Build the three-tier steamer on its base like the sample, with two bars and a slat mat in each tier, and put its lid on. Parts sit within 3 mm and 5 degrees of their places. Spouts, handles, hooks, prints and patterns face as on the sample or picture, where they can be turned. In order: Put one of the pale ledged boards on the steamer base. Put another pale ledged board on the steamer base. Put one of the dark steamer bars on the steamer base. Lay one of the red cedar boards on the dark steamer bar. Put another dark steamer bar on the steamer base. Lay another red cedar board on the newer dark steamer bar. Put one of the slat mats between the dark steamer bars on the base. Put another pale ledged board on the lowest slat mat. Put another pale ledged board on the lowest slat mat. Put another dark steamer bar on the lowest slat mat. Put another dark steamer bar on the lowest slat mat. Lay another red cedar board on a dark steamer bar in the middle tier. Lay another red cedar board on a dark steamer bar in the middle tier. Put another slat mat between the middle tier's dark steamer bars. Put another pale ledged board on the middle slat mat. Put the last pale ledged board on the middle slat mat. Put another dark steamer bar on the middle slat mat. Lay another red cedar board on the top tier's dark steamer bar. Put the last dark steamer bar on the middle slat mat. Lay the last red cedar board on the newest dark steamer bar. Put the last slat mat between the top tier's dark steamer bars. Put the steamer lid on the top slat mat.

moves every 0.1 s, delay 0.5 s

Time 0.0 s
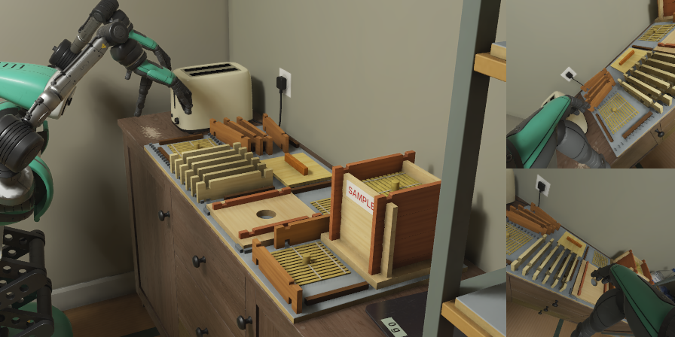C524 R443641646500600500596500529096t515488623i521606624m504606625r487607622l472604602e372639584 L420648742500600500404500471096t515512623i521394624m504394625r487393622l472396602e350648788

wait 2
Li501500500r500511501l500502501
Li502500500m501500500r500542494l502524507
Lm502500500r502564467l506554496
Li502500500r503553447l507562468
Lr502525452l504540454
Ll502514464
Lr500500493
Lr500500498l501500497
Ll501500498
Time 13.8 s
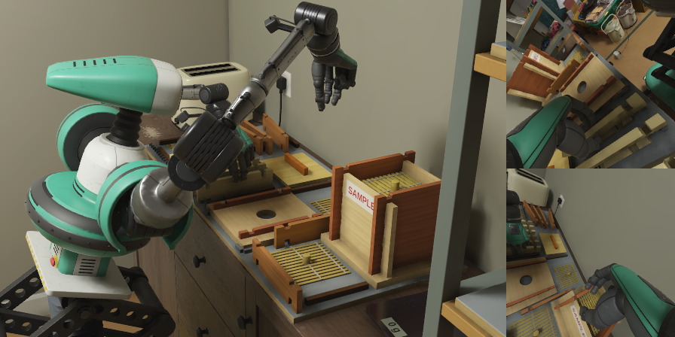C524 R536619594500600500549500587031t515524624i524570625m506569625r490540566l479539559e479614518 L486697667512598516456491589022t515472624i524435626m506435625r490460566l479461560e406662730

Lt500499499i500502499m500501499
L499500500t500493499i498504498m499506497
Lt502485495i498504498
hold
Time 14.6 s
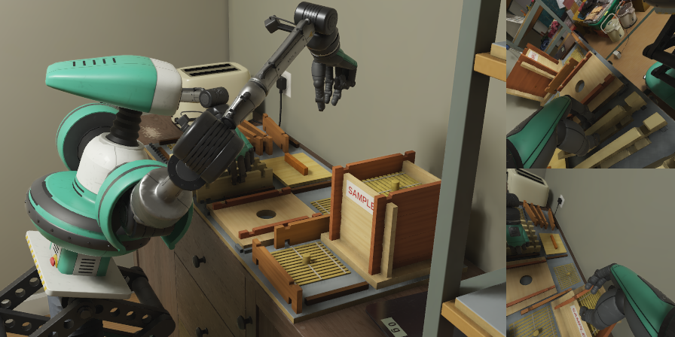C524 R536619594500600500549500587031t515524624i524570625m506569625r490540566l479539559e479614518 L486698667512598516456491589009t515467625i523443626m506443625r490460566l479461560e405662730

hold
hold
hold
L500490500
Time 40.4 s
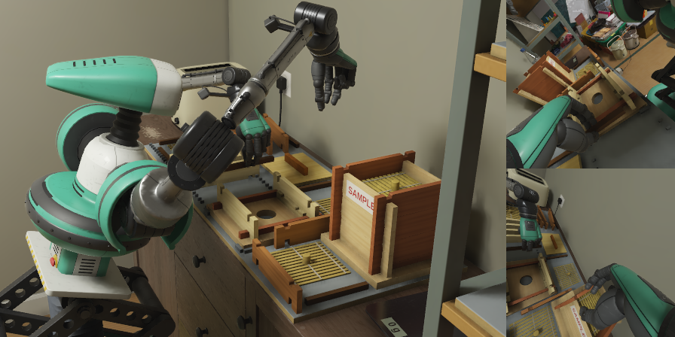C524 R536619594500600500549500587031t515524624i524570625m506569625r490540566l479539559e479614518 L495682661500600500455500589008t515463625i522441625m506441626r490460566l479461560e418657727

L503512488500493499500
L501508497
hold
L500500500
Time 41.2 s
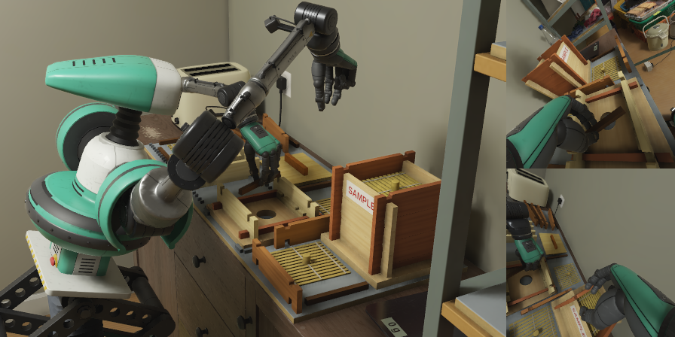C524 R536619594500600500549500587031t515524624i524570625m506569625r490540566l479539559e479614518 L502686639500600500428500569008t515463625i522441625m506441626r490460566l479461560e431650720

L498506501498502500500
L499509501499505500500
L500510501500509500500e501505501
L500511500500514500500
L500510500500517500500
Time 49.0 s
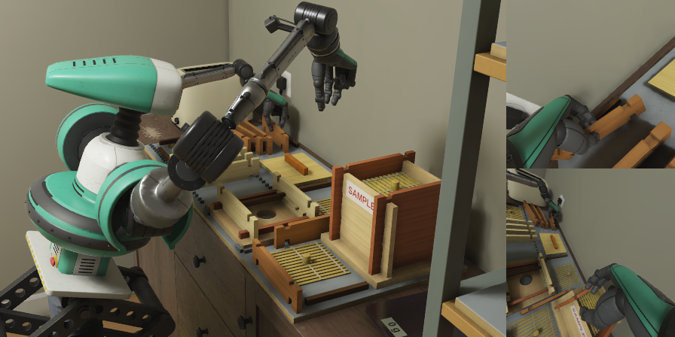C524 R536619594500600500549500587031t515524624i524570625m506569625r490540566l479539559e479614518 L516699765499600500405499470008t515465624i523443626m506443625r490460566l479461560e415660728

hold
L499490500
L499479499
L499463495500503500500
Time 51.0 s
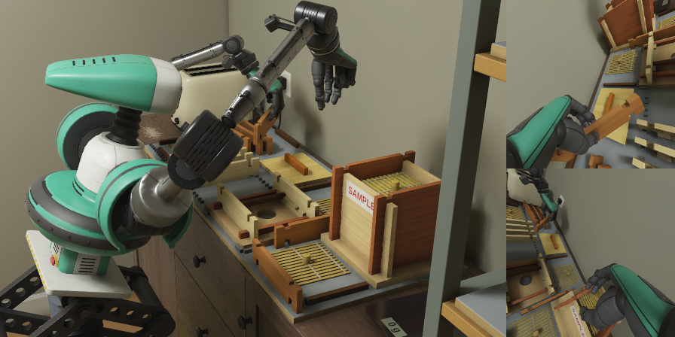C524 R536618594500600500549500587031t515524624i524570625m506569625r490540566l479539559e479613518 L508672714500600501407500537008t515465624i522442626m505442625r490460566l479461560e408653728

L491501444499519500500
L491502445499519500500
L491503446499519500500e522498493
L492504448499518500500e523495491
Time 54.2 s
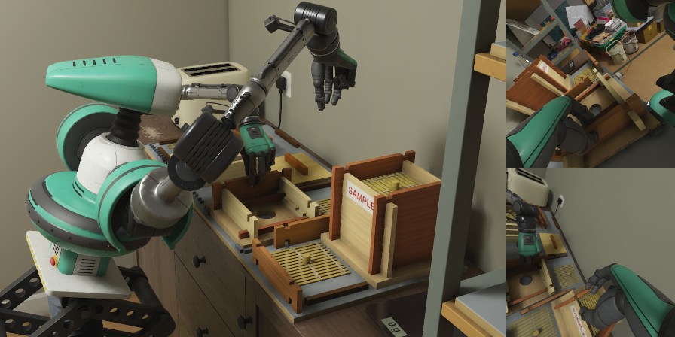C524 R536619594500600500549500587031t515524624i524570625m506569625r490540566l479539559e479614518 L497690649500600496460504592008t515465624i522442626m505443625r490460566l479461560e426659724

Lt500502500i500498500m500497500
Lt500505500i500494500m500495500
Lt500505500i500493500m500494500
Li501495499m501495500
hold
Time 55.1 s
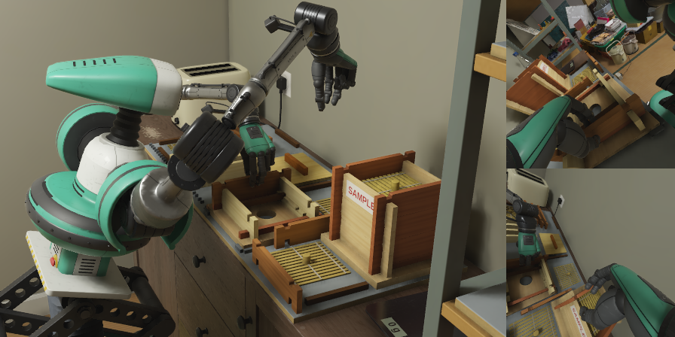C524 R536619594500600500549500587031t515524624i524570625m506569625r490540566l479539559e479614518 L497690649500600496460504592022t515471625i522435626m505435625r490460566l479461560e425658724

L533481518
L544488524e523495487
L548495526500499499500e525497485
L549500527e527500483
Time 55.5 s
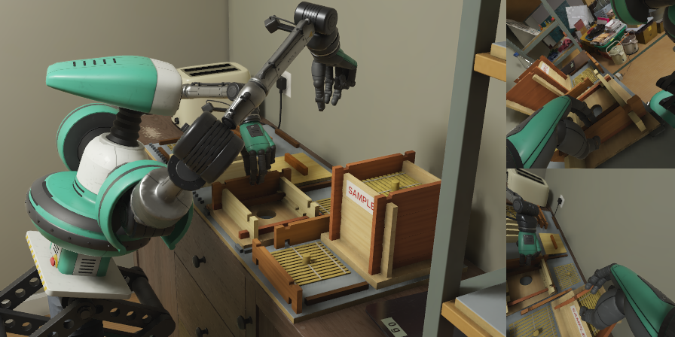C524 R536619594500600500549500587031t515524624i524570625m506569625r490540566l479539559e479614518 L497688649500600496460504592024t515472624i523434625m506433625r490460566l479461560e426658724

L549505527e529501480
L548511526501499499500e528502478
L546517525e529504475
L537528520
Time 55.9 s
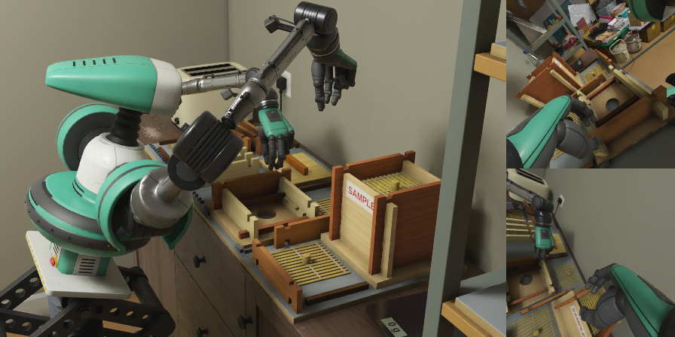C524 R536619594500600500549500587031t515524624i524570625m506569625r490540566l479539559e479614518 L512682657499600497459503591024t515472624i523434625m506433625r490460566l479461560e433656720

L526538514501499499500
L514536508
L505526503
L500513500
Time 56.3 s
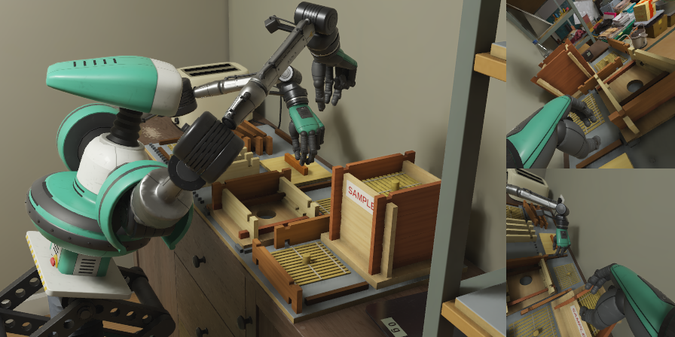C524 R536619594500600500549500587031t515524624i524570625m506569625r490540566l479539559e479614518 L532685668500600497458503591024t515472624i523434625m506433625r490460566l479461560e445656712

hold
hold
hold
L499505501500500499500
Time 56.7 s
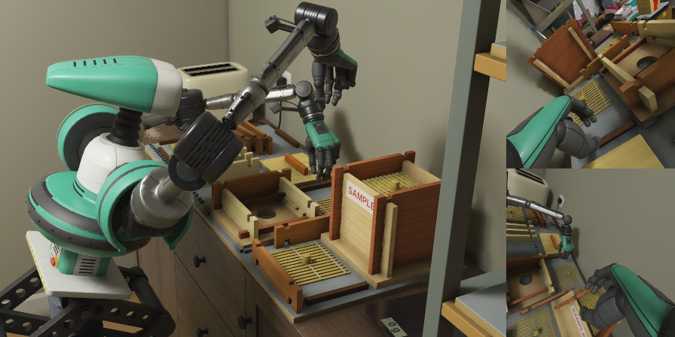C524 R536619594500600500549500587031t515524624i524570625m506569625r490540566l479539559e479614518 L542698673500600497458503591024t515472624i523434625m506433625r490460566l479461560e452662705

L498510502
L498512502
L499510501
L499506501
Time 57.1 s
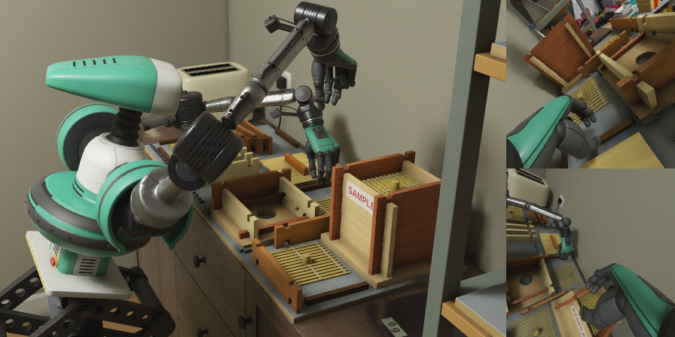C524 R536619594500600500549500587031t515524624i524570625m506569625r490540566l479539559e479614518 L541700673501600498458502590024t515472624i523434625m506433625r490460566l479461560e452663706

L500502499
L502500495e502497498
L504500490e504496495
L505499488
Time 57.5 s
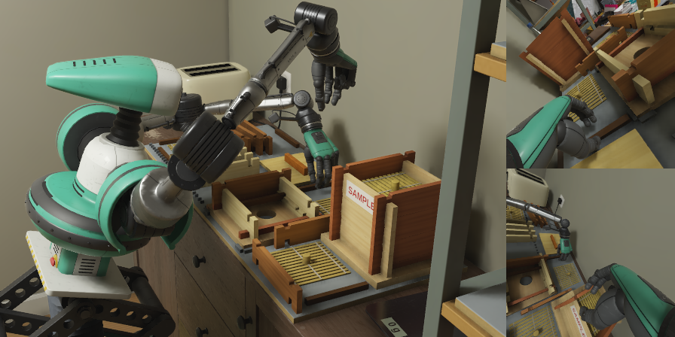C524 R536619594500600500549500587031t515524624i524570625m506569625r490540566l479539559e479614518 L541704674502600498458503590024t515472624i523434625m506433625r490460566l479461560e451665707

L505499489
L503499493
L501498499
L499494501
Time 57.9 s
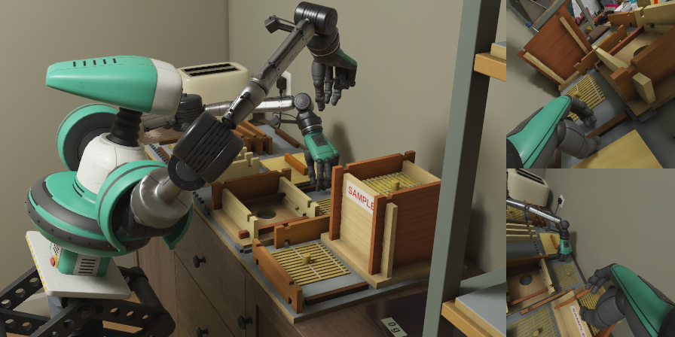C524 R536619594500600500549500587031t515524624i524570625m506569625r490540566l479539559e479614518 L541706672502600498458503591024t514473624i523434625m506433625r490460566l479461560e451666707

L499491501
L499489501
L499491502501500500500
L499497503502500501500
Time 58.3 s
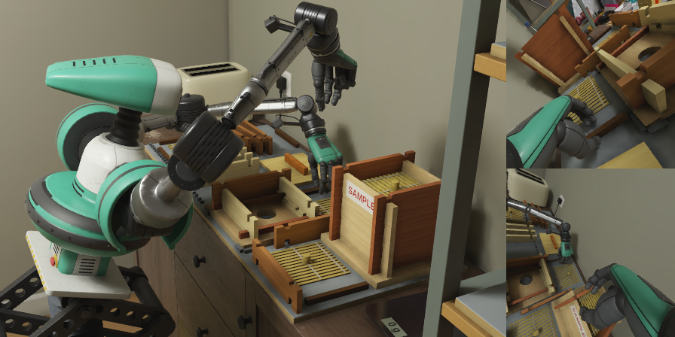C524 R536619594500600500549500587031t515524624i524570625m506569625r490540566l479539559e479614518 L543705669502600498458503591024t514473624i523434625m506433625r490460566l479461560e453665704

L498502503502500501500
L499503502
L499501501501500500500
L500500500
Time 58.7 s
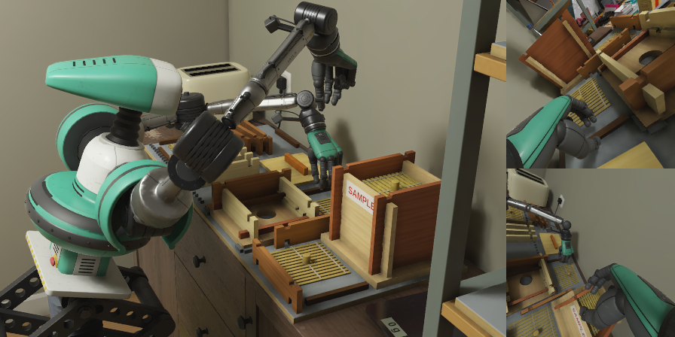C524 R536619594500600500549500587031t515524624i524570625m506569625r490540566l479539559e479614518 L543702669502600498458503591024t514473624i523434625m506433625r490460566l479461560e453664704

hold
L500501500
L500505500500500501500
L500509500
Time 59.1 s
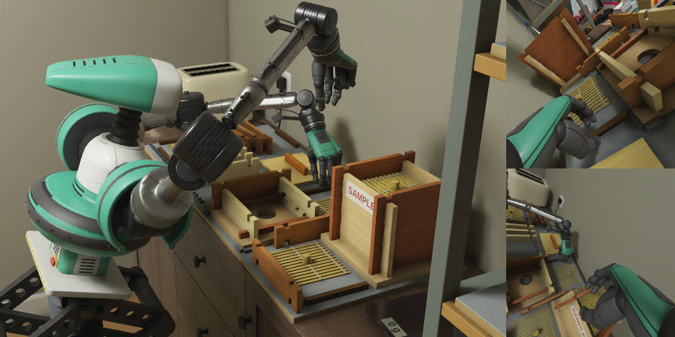C524 R536619594500600500549500587031t515524624i524570625m506569625r490540566l479539559e479614518 L543702671501600500458500591024t514473624i523434625m506433625r490460566l479461560e453663704

L500510500
L500508500
L500504500
hold
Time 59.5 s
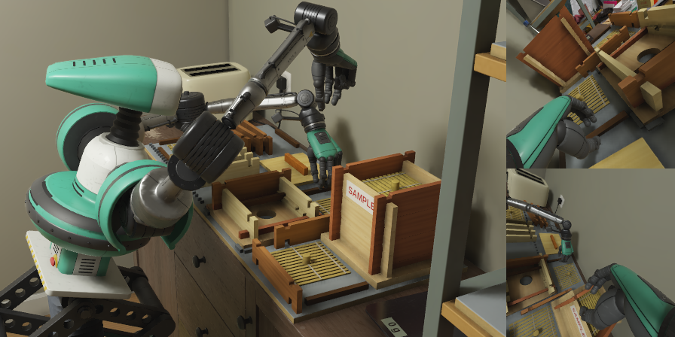C524 R536619594500600500549500587031t515524624i524570625m506569625r490540566l479539559e479614518 L543703671501600501458500591024t514473624i523434625m506433625r490460566l479461560e453663704

hold
L500500500t501496500i500501500m500502500
L500501500t501494500i500504500m500505500
hold
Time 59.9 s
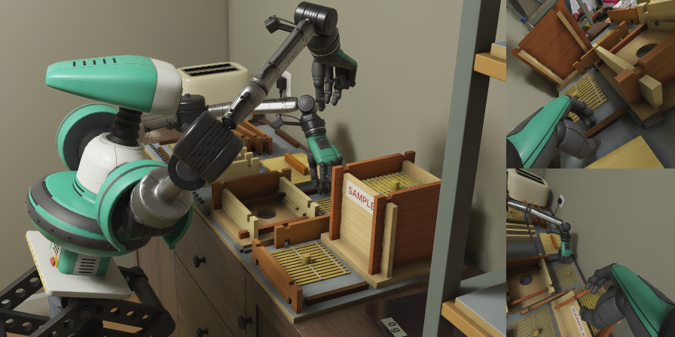C524 R536619594500600500549500587031t515524624i524570625m506569625r490540566l479539559e479614518 L543707671500600500458499591024t514473624i523434625m506433625r490460566l479461560e453665704

Lt500495500i500504500m500505500
Lt500496500i500504500m500505500
Lt500496500i500504500m500505500
Lt500495500i500504500m500505500
Lt500500499i500504500m500500499
Lt501490498i498502500m499505498
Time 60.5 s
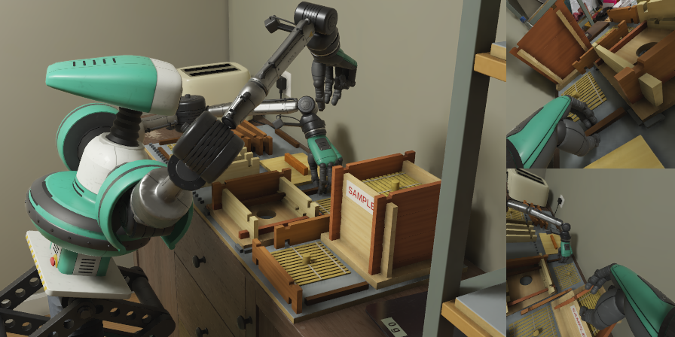C524 R536619594500600500549500587031t515524624i524570625m506569625r490540566l479539559e479614518 L543707671500600501458499591016t515468624i523436625m506437625r490460566l479461560e454665704

Lt502486495i498506498m499506497
Li498505498
Lt501488496
hold
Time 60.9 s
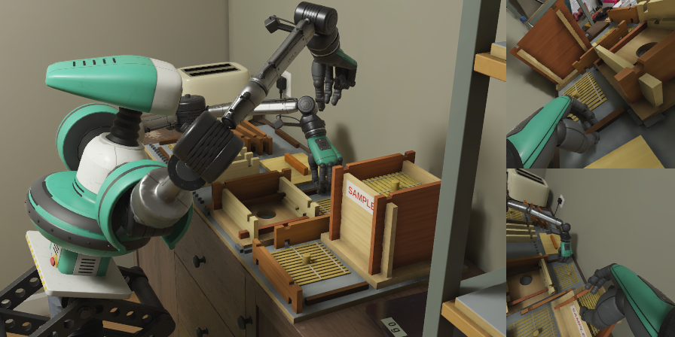C524 R536619594500600500549500587031t515524624i524570625m506569625r490540566l479539559e479614518 L543707671500600500458500591010t515465625i524440625m506441626r490460566l479461560e454665704

hold
Li500506498
hold
hold
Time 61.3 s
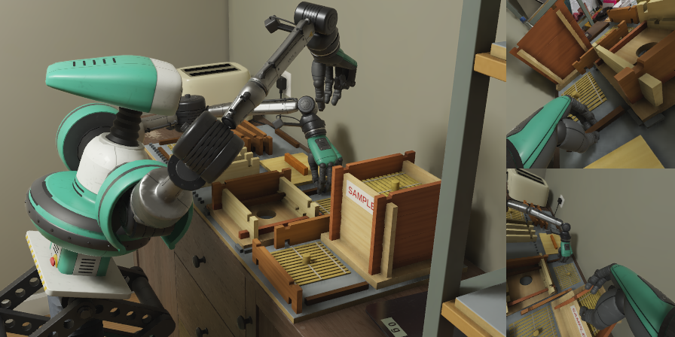C524 R536619594500600500549500587031t515524624i524570625m506569625r490540566l479539559e479614518 L543707671500600501458500591008t516464625i522441626m505442625r490460566l479461560e454665704

hold
L499489500
L499477500
L499461500e502480497
L499451499e502474494
L499444498e504472490
L496445494500502500500e505474488
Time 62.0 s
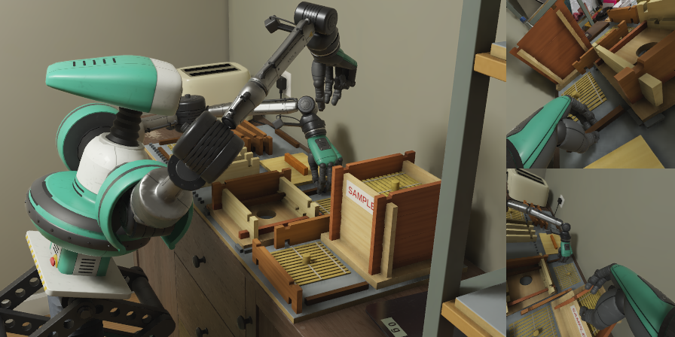C524 R536619594500600500549500587031t515524624i524570625m506569625r490540566l479539559e479614518 L543707671500600501458499591008t516464624i523441626m505442625r490460566l479461560e454665704

L487457481500506500500
L478473468500509500500
L472490458500511500500
L470502454500511501500e493502508
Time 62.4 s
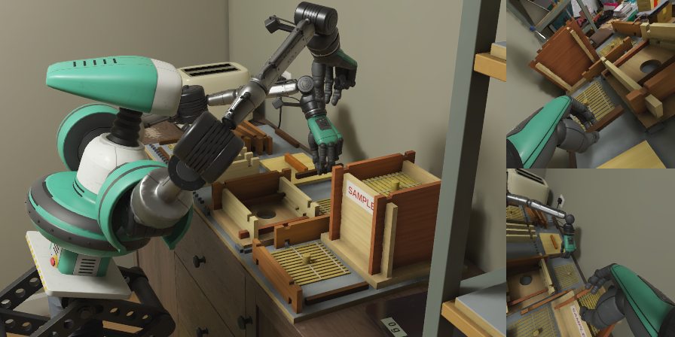C524 R536619594500600500549500587031t515524624i524570625m506569625r490540566l479539559e479614518 L543690671500600501458499591008t516464624i523441625m505442625r490460566l479461560e454658703

L469509453500511501500e494503507
L468510453500511501500e498504504
L468510453499512501500e502506500
L469509452499512500500e504505497
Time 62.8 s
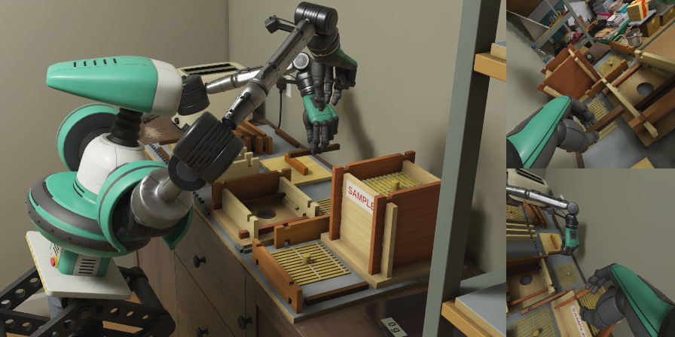C524 R536619594500600500549500587031t515524624i524570625m506569625r490540566l479539559e479614518 L536674661501600501466500594008t516464624i523441625m505442625r490460566l479461560e454651701

L470509454499511500500e503502496
L472512458499509500500e505505495
L482515473499507500500e505508496
L491517488e503509499
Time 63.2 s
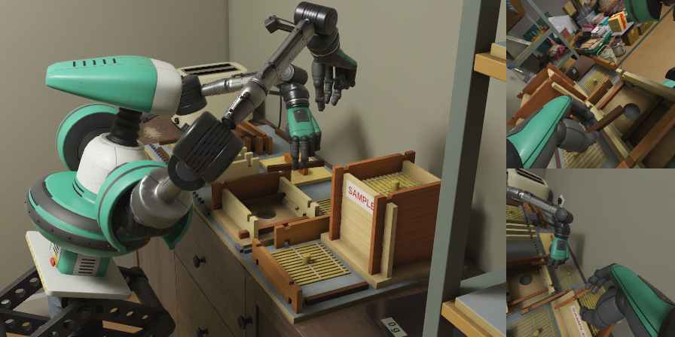C524 R536619594500600500549500587031t515524624i524570625m506569625r490540566l479539559e479614518 L523678641500600501482499598008t516464624i523441625m505442625r490460566l479461560e452651704

L498511497
L500504500500500500500
hold
hold
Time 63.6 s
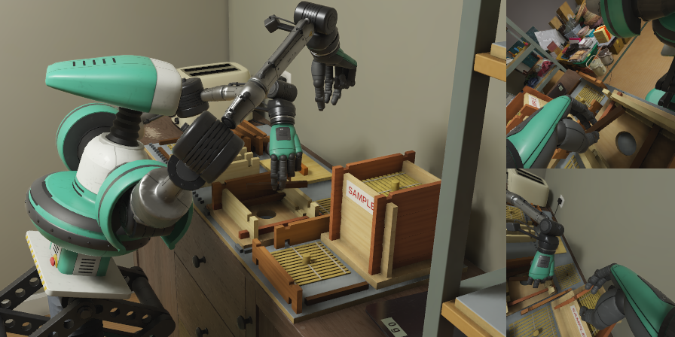C524 R536619594500600500549500587031t515524624i524570625m506569625r490540566l479539559e479614518 L511682623500600500497500600008t516464624i523441625m505442625r490460566l479461560e454653702

L500503501498499500500
L500506502496498499500
L499509502497495499500
L499510501499492500500
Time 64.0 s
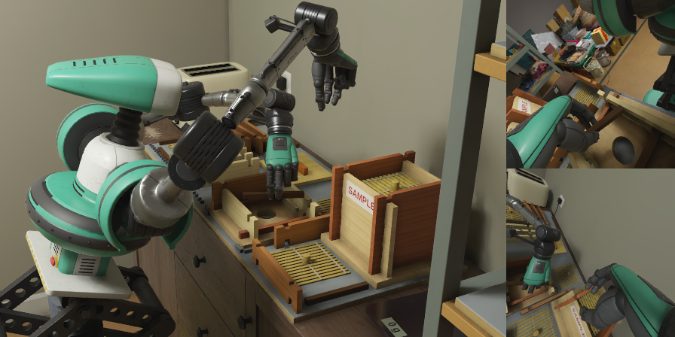C524 R536619594500600500549500587031t515524624i524570625m506569625r490540566l479539559e479614518 L510686621500600500499500600008t516464624i523441625m505442625r490460566l479461560e454655702

L499511500500488500500
L500511500500484500500
L500510500500483500500
L500510500500483500500e490493509
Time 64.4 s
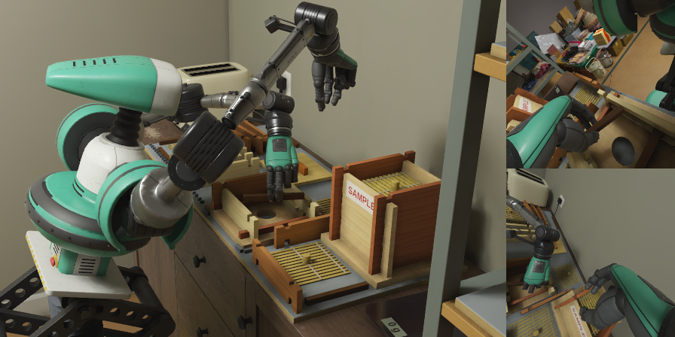C524 R536619594500600500549500587031t515524624i524570625m506569625r490540566l479539559e479614518 L511688622501600497497503600008t516464624i523441625m505442625r490460566l479461560e454657703

L499510500500488499500
L499509500500493499500
L500508500500497500500
L500508500
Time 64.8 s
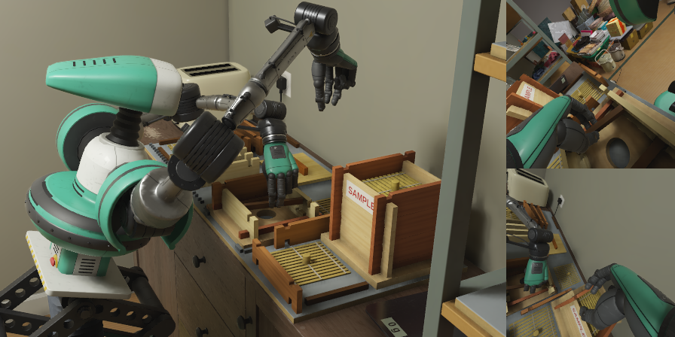C524 R536619594500600500549500587031t515524624i524570625m506569625r490540566l479539559e479614518 L510692622501600497481503598008t516464624i523441625m505442625r490460566l479461560e451658707

L500507500
L500505500
hold
hold
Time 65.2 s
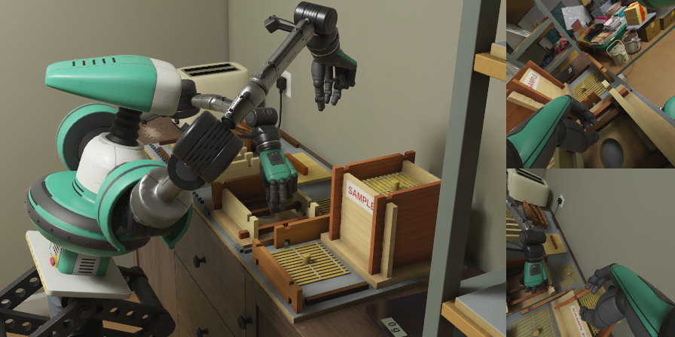C524 R536619594500600500549500587031t515524624i524570625m506569625r490540566l479539559e479614518 L510697622503600497463504593008t516464624i523441625m505442625r490460566l479461560e448656709

hold
Lt500494498i500503499m500503499
L499499500t499500500i500501500m500501500
Lt500501500i500499500m500499500
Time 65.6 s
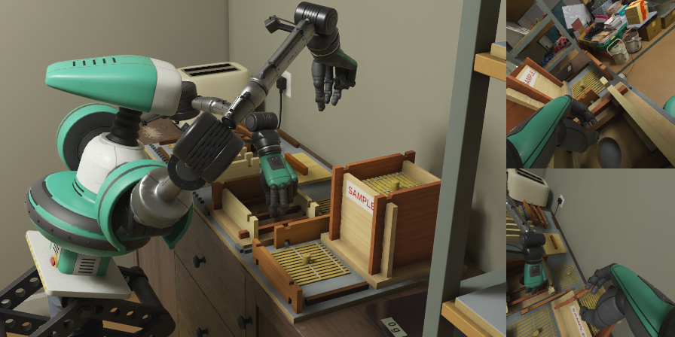C524 R536619594500600500549500587031t515524624i524570625m506569625r490540566l479539559e479614518 L510699622502600497463504593008t516464624i523441625m505442625r490460566l479461560e448658710

Lt500501500i500498500m500498500
Lt500502500i500497500m500497500
Lt500502500i500497500m500497500
L500499500i500499500m500499500
L502492498501499498500t500506500i500495500m500495500
L506484495502499496500t500510500i500492500m501492500
L516479485504499492500i501493500
L528478475507498488500e518476474
L536482468509497485500e522472464
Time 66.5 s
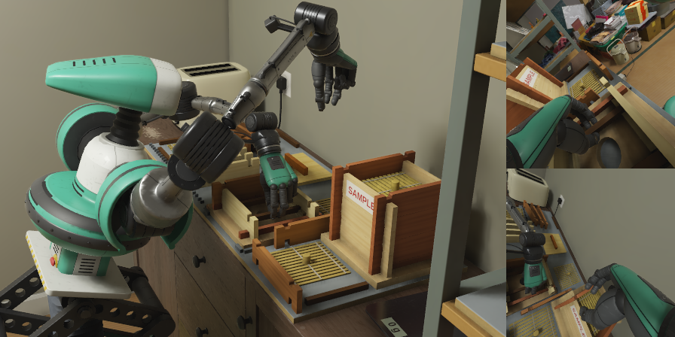C524 R536619594500600500549500587031t515524624i524570625m506569625r490540566l479539559e479614518 L510699622502600497463504593014t515467625i523438626m505438626r490460566l479461560e448658710

L538487467509497484500e521476461
L528496474507498487500
L516506485504499491500
L508508494502499494500
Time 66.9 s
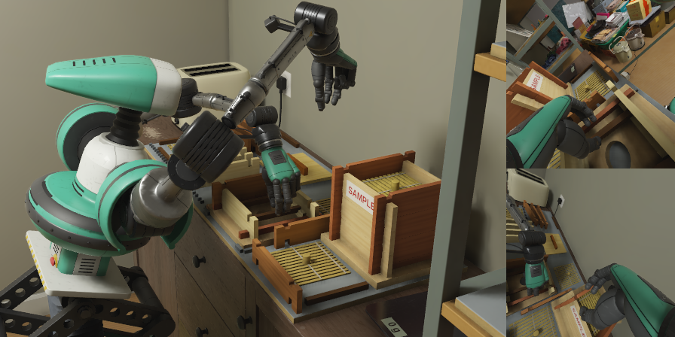C524 R536619594500600500549500587031t515524624i524570625m506569625r490540566l479539559e479614518 L514694619508600500462503592029t515475625i523431626m506431626r490460566l479461560e450654707

hold
hold
hold
L499508500t500493500i500506500m500505500
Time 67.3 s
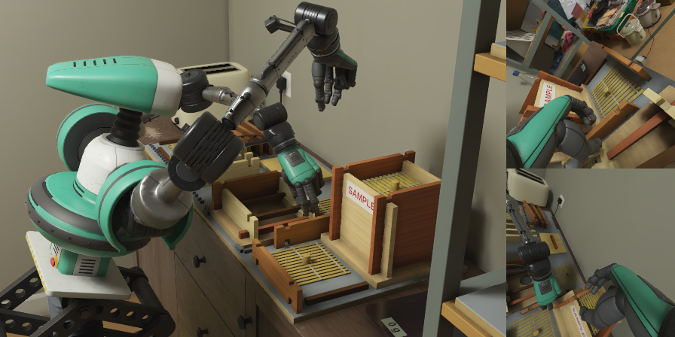C524 R536619594500600500549500587031t515524624i524570625m506569625r490540566l479539559e479614518 L529689607527595512459500591032t515477625i524430626m506430626r490460566l479461560e458645692

L499517500t500492500m500506500
L499520500i500506500m500506500
L500517500499501500500t500494500i500507500m500506500
L500510500t500495500i500506500m500506500
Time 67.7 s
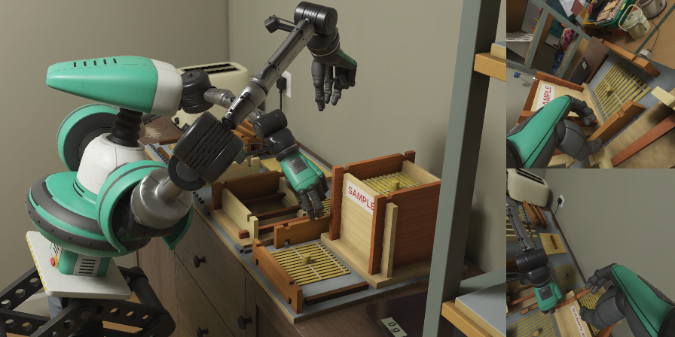C524 R536619594500600500549500587031t515524624i524570625m506569625r490540566l479539559e479614518 L531691606532594514458500591032t515477625i524430626m506430626r490460566l479461560e459645690

L500504500500500500500t500495500i500507500m500506500
Lt500494499i500507499m500506499
Lt500499499i500507499m500506499
Lt501489497i498505498m499505498
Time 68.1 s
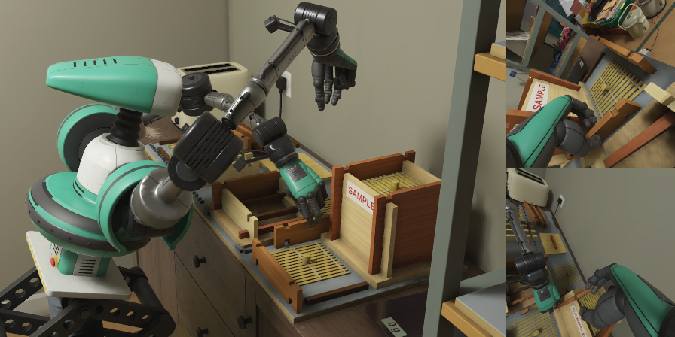C524 R536619594500600500549500587031t515524624i524570625m506569625r490540566l479539559e479614518 L531696606532594514458500591020t515470625i524435626m506435626r490460566l479461560e460647691

Lt502485495i498506498m499506497
Lt502484495i498504498m499504497
Li499505498m499505497
Li498506498
